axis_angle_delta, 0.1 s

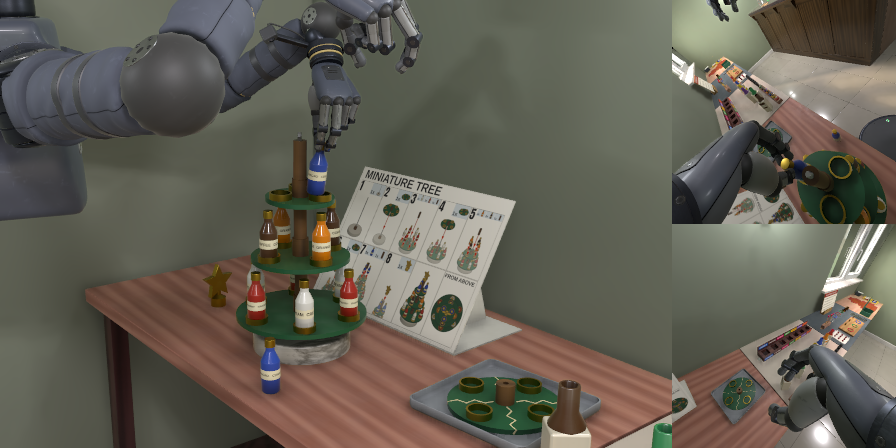R 475 -338 1334, 31 30 -90, 69 -72 0, 43, tips 14 18 124, 24 75 125, 6 76 126, -10 40 66, -22 39 60. L 534 42 1163, -10 6 -99, 2 100 6, 9, tips 15 -34 124, 24 -59 125, 6 -58 124, -10 -43 56, -22 -42 51. Base. Camera 34 -1324 1409, 35 90 -26, 93 -36 0

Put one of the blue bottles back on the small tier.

right position: 0.1 0.1 0.0; gripper: 4.3; thumb: 0.0 0.0 0.0; index: 0.0 0.0 0.0; middle: 0.0 0.0 0.0; ring: 0.0 0.0 -0.1; little: 0.0 0.0 0.0
left position: 0.1 0.2 0.0; rotation: 0.75 0.66 0.00 0.3; gripper: 0.0; thumb: 0.1 -1.2 -0.4; index: -0.1 0.5 -0.1; middle: -0.1 0.5 -0.2; ring: 0.0 0.0 0.0; little: 0.0 0.0 0.0
base: 0.0 0.0 0.0
